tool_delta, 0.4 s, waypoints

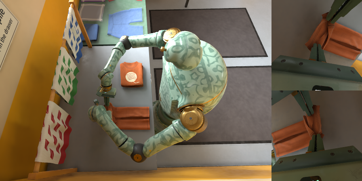R -197 967 340, -7 84 -54, -99 1 14, 4. L -204 966 244, -2 99 12, 99 0 14, 2. Base. Camera 1896, -1 91 41, 100 1 0

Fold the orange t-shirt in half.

R509488502499499499499 L489509496501501500499 B393496518
